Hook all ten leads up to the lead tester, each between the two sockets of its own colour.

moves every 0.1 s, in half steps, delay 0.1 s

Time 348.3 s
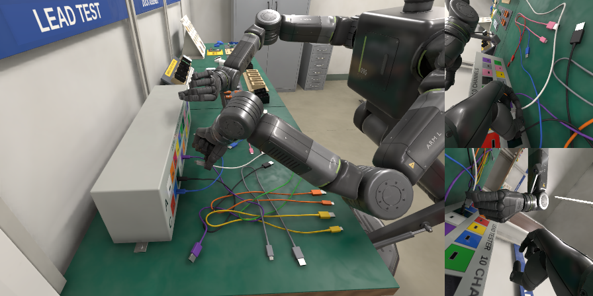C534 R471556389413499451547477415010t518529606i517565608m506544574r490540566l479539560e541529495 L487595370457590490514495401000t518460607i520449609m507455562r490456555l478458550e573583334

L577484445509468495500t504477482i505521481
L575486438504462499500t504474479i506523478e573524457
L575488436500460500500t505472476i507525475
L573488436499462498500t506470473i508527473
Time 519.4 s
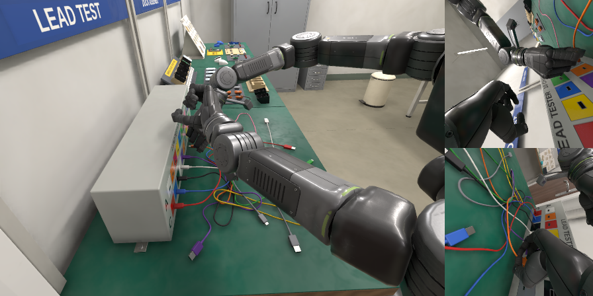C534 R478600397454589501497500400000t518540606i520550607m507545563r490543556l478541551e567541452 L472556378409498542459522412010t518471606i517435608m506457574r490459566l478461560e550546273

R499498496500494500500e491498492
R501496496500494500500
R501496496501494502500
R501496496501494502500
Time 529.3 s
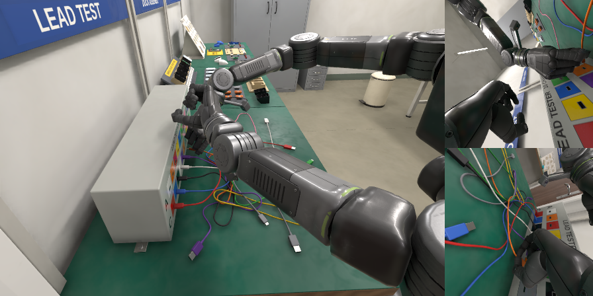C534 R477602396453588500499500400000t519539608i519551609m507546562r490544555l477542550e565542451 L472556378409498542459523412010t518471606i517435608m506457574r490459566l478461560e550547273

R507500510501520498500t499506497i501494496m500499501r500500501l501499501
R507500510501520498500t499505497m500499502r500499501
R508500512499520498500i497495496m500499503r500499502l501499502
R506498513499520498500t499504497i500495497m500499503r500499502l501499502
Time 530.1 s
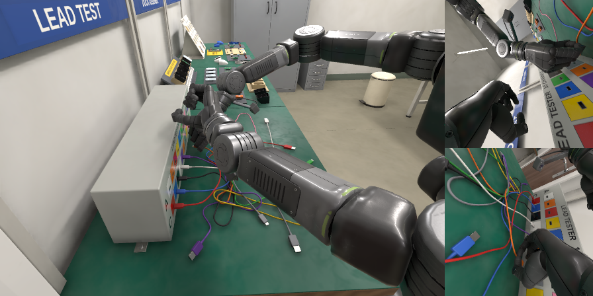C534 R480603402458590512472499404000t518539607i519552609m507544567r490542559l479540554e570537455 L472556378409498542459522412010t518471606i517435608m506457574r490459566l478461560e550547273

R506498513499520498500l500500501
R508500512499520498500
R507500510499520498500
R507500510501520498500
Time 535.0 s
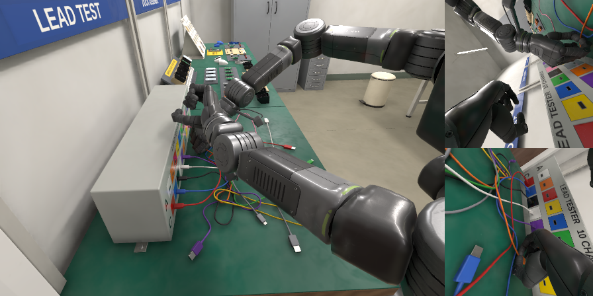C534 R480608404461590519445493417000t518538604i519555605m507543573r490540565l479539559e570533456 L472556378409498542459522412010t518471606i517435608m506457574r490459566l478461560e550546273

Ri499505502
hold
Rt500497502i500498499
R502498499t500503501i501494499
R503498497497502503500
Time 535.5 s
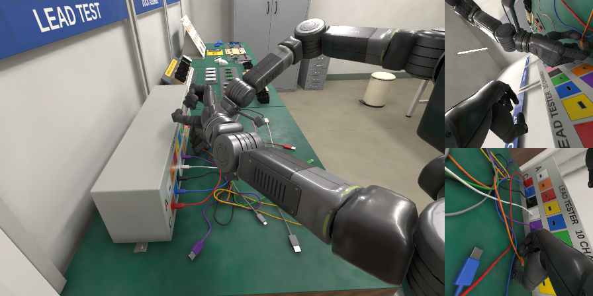C534 R480608404460590518444492417007t517531606i518564609m507543575r490540566l478539560e570534456 L472556378409498542459523412010t518471606i517435608m506457574r490459566l478461560e550546273

R505498496495502506500t501504500i501495500
Ri501495500
Ri501495500
R501500498t500502500i500495500
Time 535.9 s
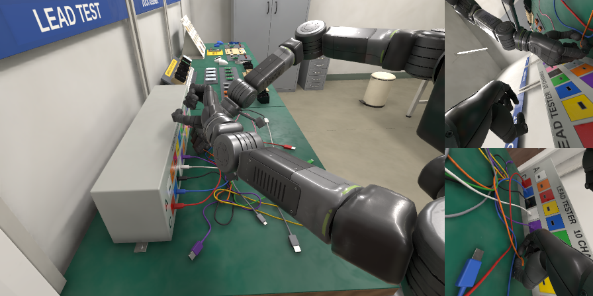C534 R481607404459589517444489418000t517535607i519557608m507543575r490540566l478539560e572535457 L472556378409498542459522412010t518471606i517435608m506457574r490459566l478461560e550546273

R500500500t500502500i500495499
Rt500503500i500495499
R499500502i501495499
R496500501t500504500
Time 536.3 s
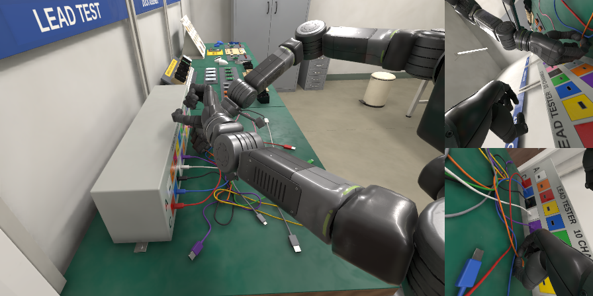C534 R480608404458589517444489418000t517537607i519552608m507543575r490540566l478539560e571535457 L472556378409498542459523412010t518471606i517435608m506457574r490459566l478461560e550546273

R497500503t500500499i500499499
Rt500504498i500496498m500500499r500500499l501500499
R499500502t501507496i501493496m500500497r500500497l501500497
R499500502t501509496i502492495
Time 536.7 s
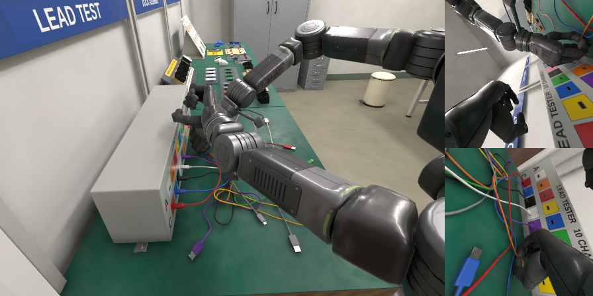C534 R480608404459589517444489418000t518537606i519551608m507543574r490540566l479539560e571535457 L472556378409498542459523412010t518471606i517435608m506457574r490459566l478461560e550546273

Rm500500497r500500497l501500497
Rm500500497r500500497l500500498
R500496500m500500497r500500497l500500498
R501488498m500500497r500500497l500500498
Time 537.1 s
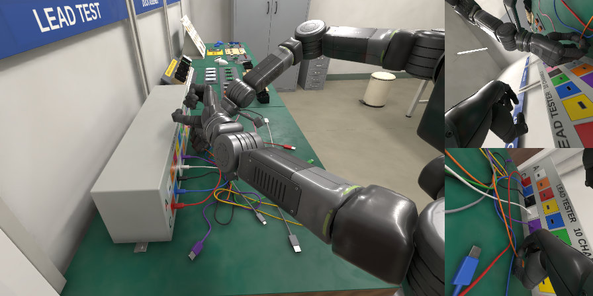C534 R479608405459589517444489418000t518539606i520549607m507543570r490540562l479539556e571535457 L472556378409498542459522412010t518471606i517435608m506457574r490459566l478461560e550546273

R501478498t500506497i501494497m500500497r500500497l500501498
R501470498t500504498i501496498m500500497l500501498
R502472499t500503499i500497499m500500497r499501498l500501498
Rm500501498
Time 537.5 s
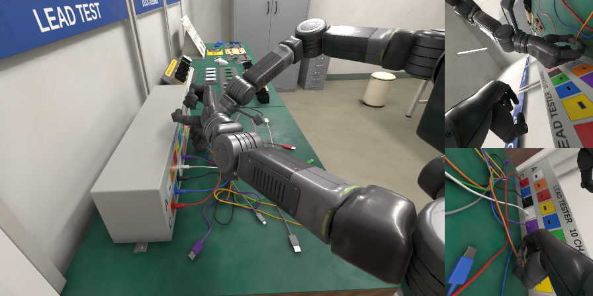C534 R479605405458589517444489418000t518539606i521549607m507543567r491540559l479540553e571533457 L472556378409498542459522412010t518471606i517435608m506457574r490459566l478461560e550546273

Rt500504498r500502499
hold
R503496497r500501500
R503496497
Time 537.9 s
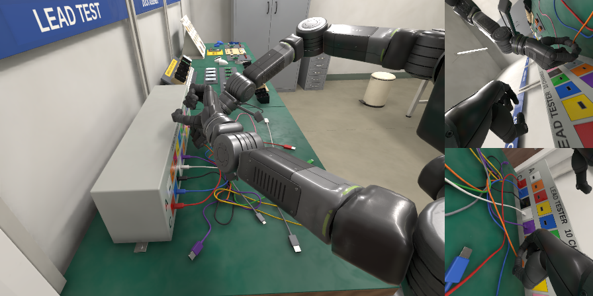C534 R479603405459589517444489418000t518538607i519550608m507544565r490542557l478541552e572533457 L472556378409498542459523412010t518471606i517435608m506457574r490459566l478461560e550546273

Rl500500501
Rm500500501
hold
R503498495502496499500
R502496493504490499500
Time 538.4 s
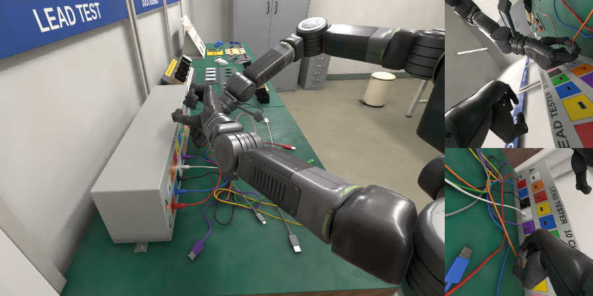C534 R479603405459589517444489418000t518538607i519550608m507544565r490542558l478541553e572533457 L472556378409498542459522412010t518471606i517435608m506457574r490459566l478461560e550546273

R500494492504484499500
R500494492504482501500e491492492
R502496491502484501500
R503494491502484499500
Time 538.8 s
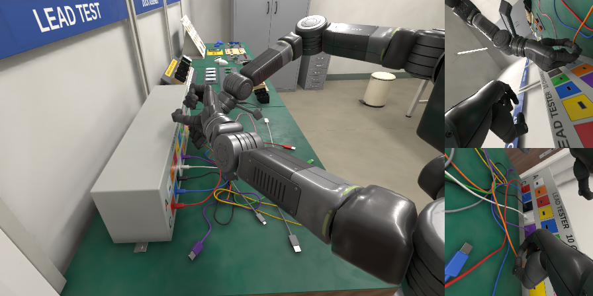C534 R479603403457589515453492412000t518538607i519550608m507544565r490542558l478541553e571531456 L472556378409498542459522412010t518471606i517435608m506457574r490459566l478461560e550546273

R502494491504484499500
R502494491504484499500
R501496489504484499500
R503496489504484499500
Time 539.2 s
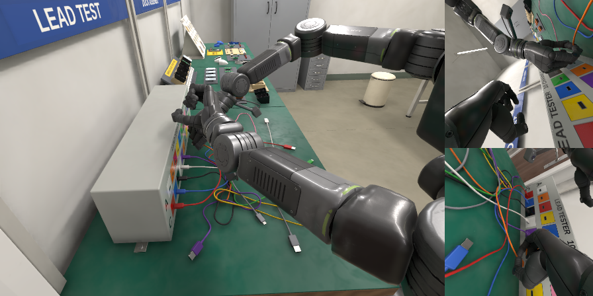C534 R479602402456589512462494408000t518538607i519550608m507544565r490542558l478541553e570533456 L472556378409498542459522412010t518471606i517435608m506457574r490459566l478461560e550546273

R501494489504484501500
R502494491504484501500
R502494491504484499500
R503496491502484499500
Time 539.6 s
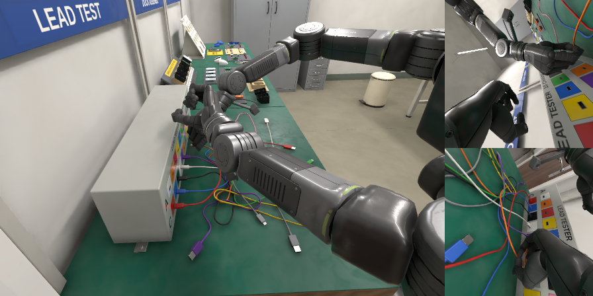C534 R479601400455589510473497404000t518538607i519550608m507544565r490542558l478541553e569535455 L472556378409498542459522412010t518471606i517435608m506457574r490459566l478461560e550546273

R502494491502484499500
R502494491504484499500
R502494491504484499500
R502496491502484501500
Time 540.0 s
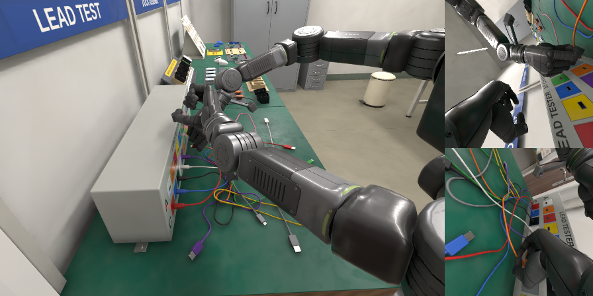C534 R479601398455589506484499401000t518538607i519550608m507544565r490542558l478541553e568537454 L472556378409498542459522412010t518471606i517435608m506457574r490459566l478461560e550546273

R502496491502486501500
R500496494502490499500
R498496494500492500500e493500492
R498498494500492500500
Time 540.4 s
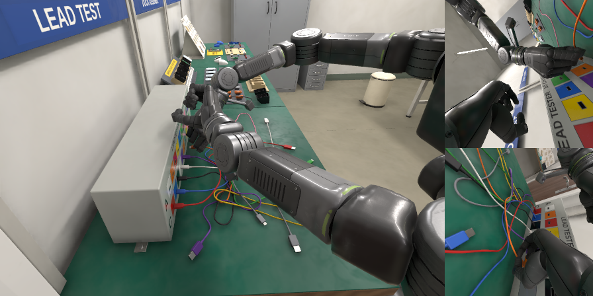C534 R478601397455589503493500400000t518538607i519550608m507544565r490542558l478541553e567539453 L472556378409498542459522412010t518471606i517435608m506457574r490459566l478461560e550546273

R498496494501492502500
R500498494501492502500
R498496494501492502500
R500498494501492502500
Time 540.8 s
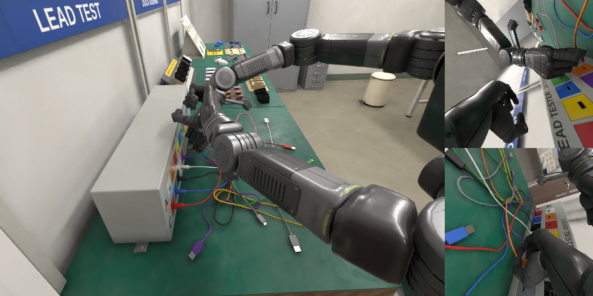C534 R478601396454589501498500400000t518538607i519550608m507544565r490542558l478541553e566539451 L472556378409498542459522412010t518471606i517435608m506457574r490459566l478461560e550546273

R500498494500492500500
R501498496500492500500
hold
hold
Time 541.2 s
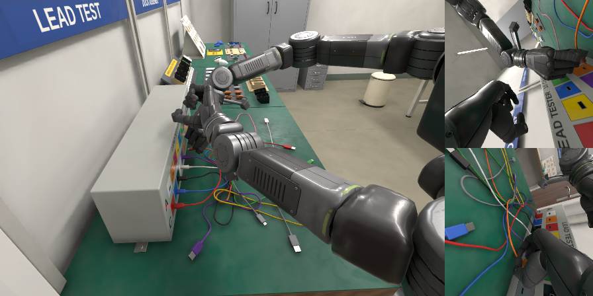C534 R477601395453588498504500400000t518538607i519550608m507544565r490542558l478541553e565540450 L472556378409498542459522412010t518471606i517435608m506457574r490459566l478461560e550546273

R501496498
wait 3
R497494497501498502500
R492490494501496502500
hold
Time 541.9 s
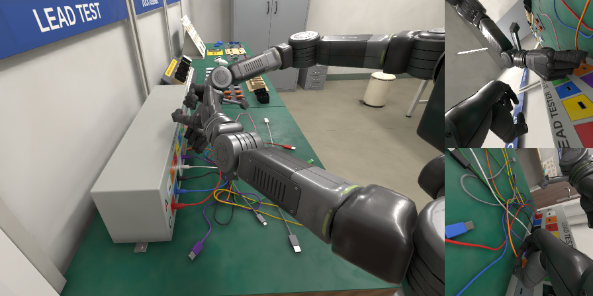C534 R477600395453588498505500400000t518538607i519550608m507544565r490542558l478541553e565540450 L472556378409498542459522412010t518471606i517435608m506457574r490459566l478461560e550546273

R497494497
hold
hold
hold
R502496499495500504500
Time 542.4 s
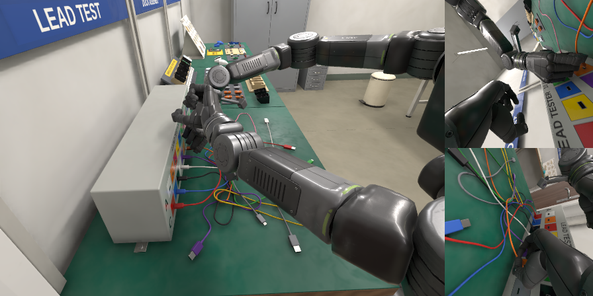C534 R476600395453588497506500400000t518538607i519550608m507544565r490542558l478541553e564541449 L472556378409498542459522412010t518471606i517435608m506457574r490459566l478461560e550546273

R500496500491500505500
hold
R498496501496500501500
R498496499
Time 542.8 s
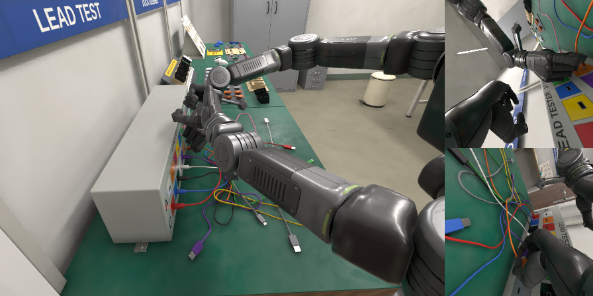C534 R475600395451587494506496400000t518538607i519550608m507544565r490542558l478541553e565542450 L472556378409498542459522412010t518471606i517435608m506457574r490459566l478461560e550546273

R497496497
R497498497t500505497i501495497m500500499
Rt500506497r500500499l500501499
Ri501494497m500501498r500501499
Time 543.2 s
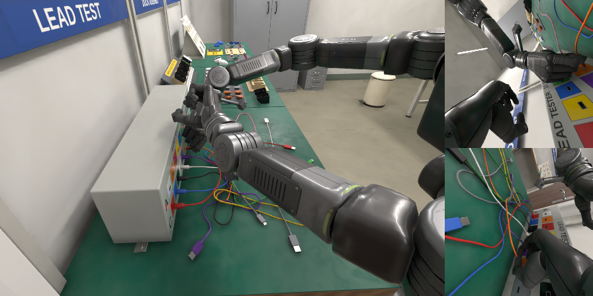C534 R475600395451587493506495400000t518539606i519549607m507544565r490542558l478541553e564543449 L472556378409498542459522412010t518471606i517435608m506457574r490459566l478461560e550546273

R497496497t500507496i501494496l500501499
Rt500508496i501493496r500501499
Rl501500499
hold
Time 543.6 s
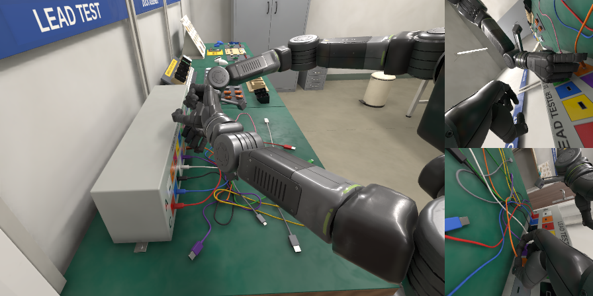C534 R475600395451587493506495400000t518539606i521549607m507545563r490543556l478542551e564543449 L472556378409498542459522412010t518471606i517435608m506457574r490459566l478461560e550546273

hold
R498496499502500501500t501513493i501489493
R498496499504500501500t502519488i502485488
R497496497509500502500i503484487
R495496497509500503500
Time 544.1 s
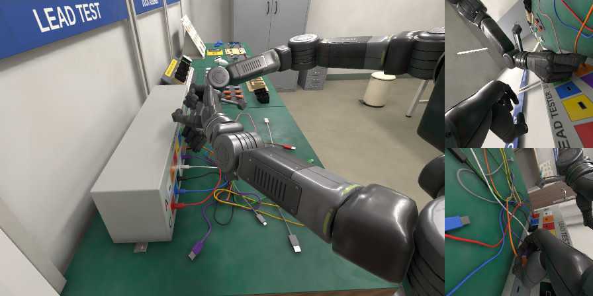C534 R475600395451587495506497400000t518539606i520549607m507545563r490543556l478542551e564542449 L472556378409498542459522412010t518471606i517435608m506457574r490459566l478461560e550546273

R495494497503500503500t502519488
R493494498495500504500
R493498498497500503500
R493498496501500504500
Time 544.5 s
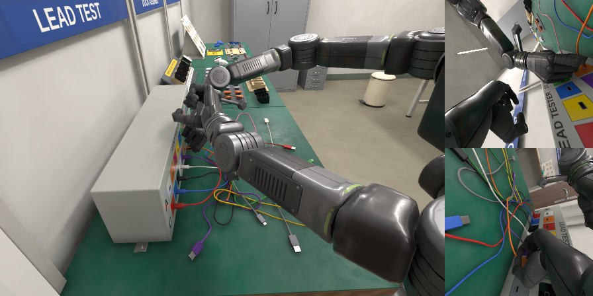C534 R475600395450586495506498400000t519539606i520549607m507545563r490543556l478542551e564542449 L472556378409498542459522412010t518471606i517435608m506457574r490459566l478461560e550546273

hold
R493496496502500501500
hold
hold
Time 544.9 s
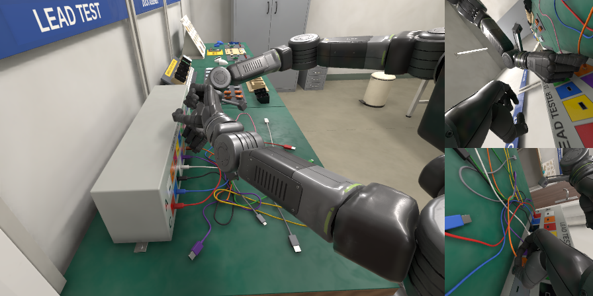C534 R475600395449586496506499400000t519539606i520549607m507545563r490543556l478542551e564542449 L472556378409498542459522412010t518471606i517435608m506457574r490459566l478461560e550546273

hold
R493494496
R492492494
R492490494
R491490492
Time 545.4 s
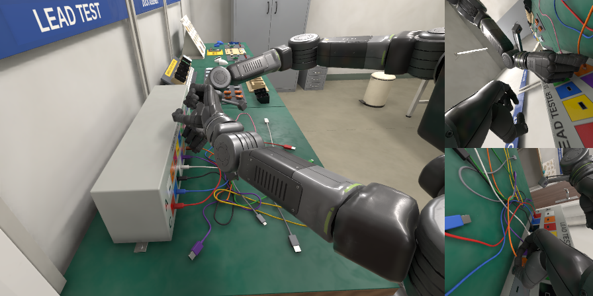C534 R475600395449586497506500400000t519539606i520549607m507545563r490543556l478542551e564542449 L472556378409498542459522412010t518471606i517435608m506457574r490459566l478461560e550546273

hold
R490492495501500502500
hold
R490494495
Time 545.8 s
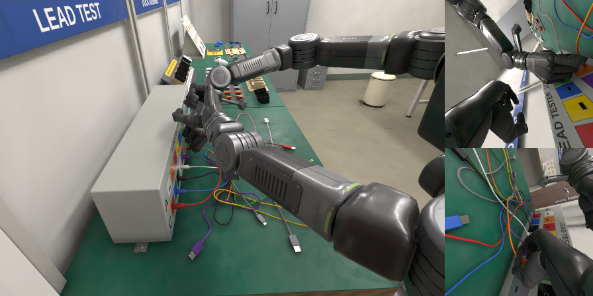C534 R474599395449586497506500400000t519539606i520549607m507545563r490543556l478542551e564542449 L472556378409498542459522412010t518471606i517435608m506457574r490459566l478461560e550546273

hold
hold
R490496495492500500500
R490496495485500500500
R490496495479500500500e499518498
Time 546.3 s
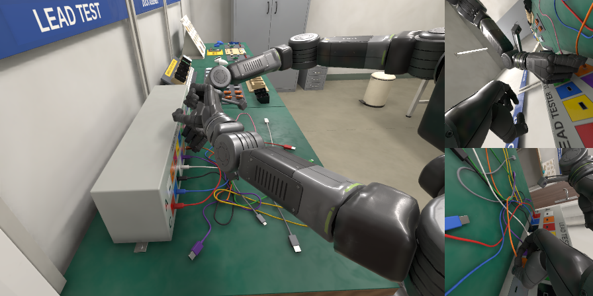C534 R475599395449586496506498400000t519538606i520549607m507545563r490543556l478542551e564542449 L472556378409498542459522412010t518471606i517435608m506457574r490459566l478461560e550546273

R490496495480500502500
R489494499484500501500
R490494501488500502500
R491494498
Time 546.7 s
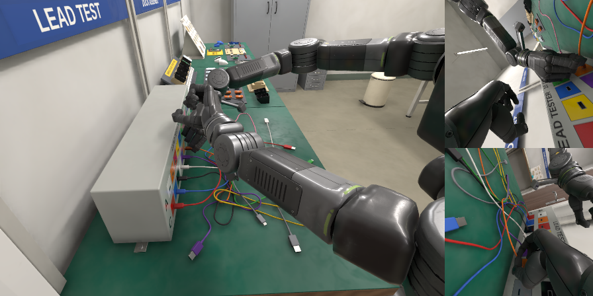C534 R474599394450585485505486401000t518538606i519549607m507545563r490543556l478542551e565546450 L472556378409498541459522411010t518471606i517435608m506457574r490459566l478461560e550546273

hold
hold
hold
R491496497504500505500t504527480i506477479
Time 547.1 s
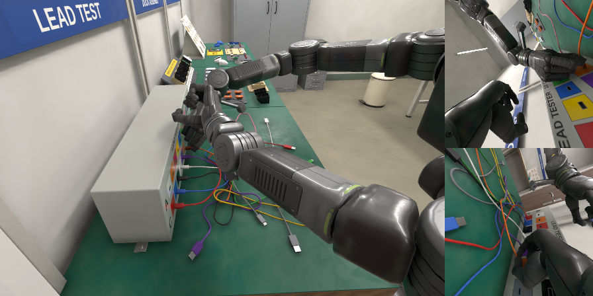C534 R474599394450585482506483402000t518538606i519549607m507545563r490543556l478542551e565547450 L472556378409498542459522412010t518471606i517435608m506457574r490459566l478461560e550546273

R489496497507502508500t505530475i507475474
R487496498512502511500
R485494498514502512500t505530475
R484492496512500511500
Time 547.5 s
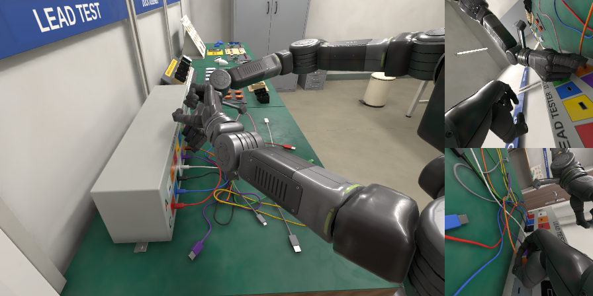C534 R474600394446583487505488401000t519539605i520549607m507545563r490543556l478542551e566546450 L472556378409498542459522412010t518471606i517435608m506457574r490459566l478461560e550546273

R484492496511500509500i507474475
R486492496
R486492494
R486492494
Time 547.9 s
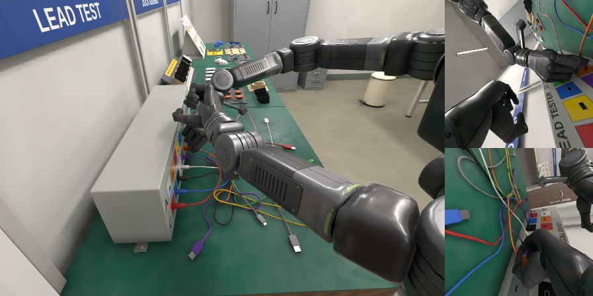C534 R473600395442581492506494400000t518540606i520550607m507545563r490543556l478542551e566544451 L473556378409498542459522412010t518471606i517435608m506457574r490459566l478461560e550546273

R486492496
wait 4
Le497484505
Le497474505
R490494495t504527478i506476477 L504498493499498496500t500499500
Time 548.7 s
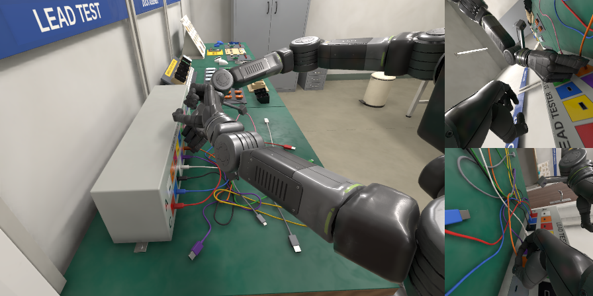C534 R473600395443581492506494400000t518540605i520550607m507545563r490543556l478542551e566544451 L473556378409498542459522412010t518471606i517435608m506457574r490459566l478461560e550545273

R499496496t502516489i503488489m500500502r500498503l500500502 L513504479498492488500t500495499i501505498m500499499r500500499l501500499e505514475
R505496496t499498499i499506499m499499507r500498507l501497505 L519504471497490484500t499499500i500502500m500499500r500501500l501500500e509528462
R505498496t499490502i498515501m499499509r500498508l501498507 L524502470497490484500t500497499i501504499e507510462
R505498496t499489502i498515501 L526500475495492485500t501490496i502509496m500500498r500500498l500500498e501472470
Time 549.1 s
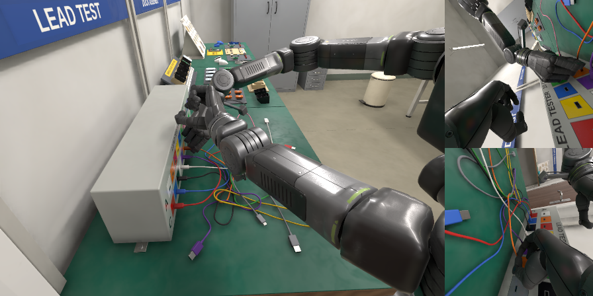C534 R473600395442581492505494400000t518539605i519552606m507545566r490541559l479541553e567544451 L474557375407505538465524410006t518468606i518438607m506456573r490460565l479461559e551546269

Rt499489503i498510502m500499504r500499503l500500504 L526500475495492485500t500501500i500501500m500500501r500499500l500500501e499440475
R506492500t499493500i499502500m500500502r500500502l500500502 L525502473497490482500t500503502r500500501l500500501e499424482
R508482500t500498499i500499500m500500502r500500501 L530506462494486475500e504404480
R514472498499498502500t500502499 L537508451493482469500e511388482
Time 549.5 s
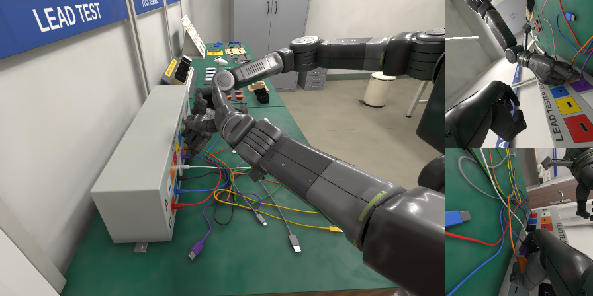C534 R474599394442581492506495400013t517527607i517566608m506543573r490540565l479539559e567544452 L478558370407516532472525407003t518466605i519440607m506456574r490460566l479461560e551537263

R520470498498496509500t500503500 L541508444494480466500e517388487
R527474498496494516500 L543510443493478464500e521396494
R525472494492492523500 L544510445491478465500
R518464490490490528500 L542510445491480465500
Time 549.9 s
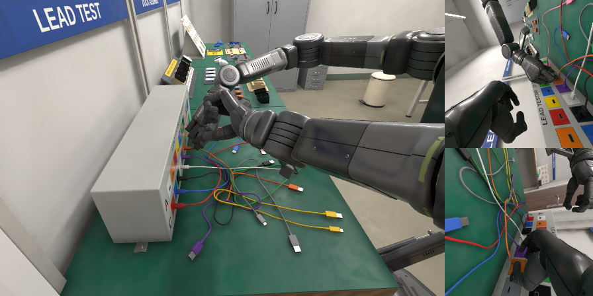C534 R477595394438577490508494401011t517529607i517565608m506543574r490540566l479540560e571542456 L486561360409537519490525404005t518468607i518439607m506456575r490460566l479461560e554515260

R506456486486488531500 L541512444493480464500
R496448480485488532500 L541510444493480464500e536412510
R491446478483490532500 L542508445491480465500e539412519
R491446478483490532500 L543508447491480465500
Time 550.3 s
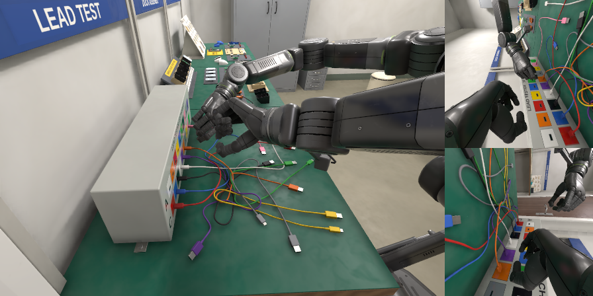C534 R478586392424562479517488402010t517529607i517565608m506543574r490540566l479540560e576547459 L495564348419558505508520402005t518468607i518439607m506456575r490460566l479461560e560499259

R491444478483490532500 L543508447491478465500
R491444476483488534500e503558482 L544510447493478464500
R491446476483488534500e501570475 L542510445494478466500
R491448478483490534500e498574467 L540510446495476468500e539448524
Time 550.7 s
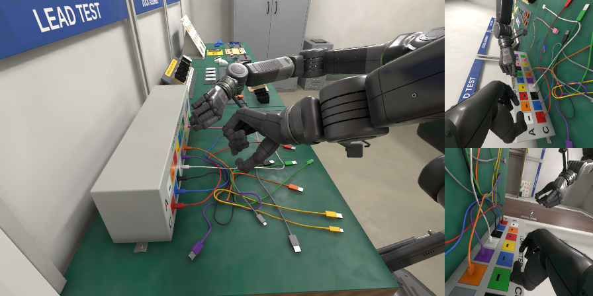C534 R475574387415540467528481406010t517529607i517565608m506543574r490540566l479540560e577555458 L504567337435576491526511404005t518468607i518439607m506456575r490460566l479461560e569484263

R491446478481490533500e492568461 L537512449496472472500e528468510
R492446480483490532500e488564453 L534516452498468480500e515486493
R492450480484490530500e485558450 L528518454500464485500e501506481
R492456481487492527500e483546451 L523518460502462491500e491520471
